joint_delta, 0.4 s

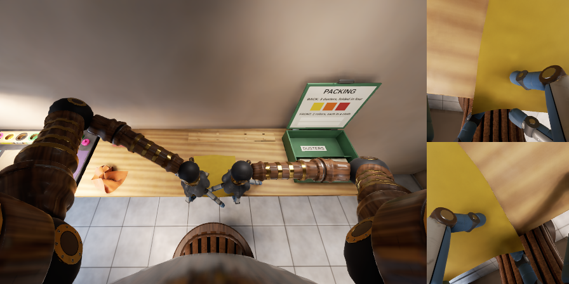R joints 54 58 -129 130 -144 85 80, 384 -101 18, 10 2 -100, -98 -17 -10, 62, tips 0 -41 179, 146 0 157, 0 41 179, -146 0 157. L joints 32 77 -136 129 -138 65 80, 378 75 17, 8 -6 -100, 83 -56 10, 63, tips 0 41 179, 146 0 158, 0 -41 179, -146 0 157. Torso joints 460. Base. Head 0 56. Camera 107 0 872, 56 0 -83, 0 -100 0

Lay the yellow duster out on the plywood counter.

R487502532480559509478500t500500500i500500500m500500500r499500499 L482515517482567492476500t500500500i500500500m500501500r500500500 B500500500
